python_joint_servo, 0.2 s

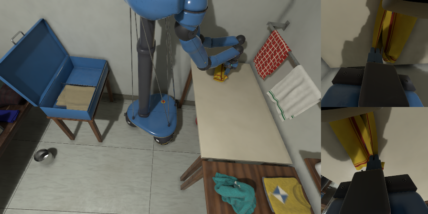R joints -32 33 67 -2 -98 -40, 556 68 341, 5 -1 -100, 95 -31 5, 2. L joints -2 27 78 1 -102 -106, 603 195 347, 5 -2 -100, -95 32 -5, 2. Torso joints 666. Base. Camera -56 -966 1215, 6 58 -81, 99 3 10
right.servo_j([-0.552, 0.572, 1.174, -0.036, -1.712, -0.706])
right.gripper.move(0.002)
left.servo_j([-0.032, 0.467, 1.369, 0.017, -1.788, -1.856])
left.gripper.move(0.002)
torso.move(0.666)
base.move(0.000, 0.000, 0.000)

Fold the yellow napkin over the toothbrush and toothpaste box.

right.servo_j([-0.577, 0.539, 1.248, -0.059, -1.739, -0.686])
right.gripper.move(0.000)
left.servo_j([-0.022, 0.418, 1.466, 0.024, -1.810, -1.864])
left.gripper.move(0.000)
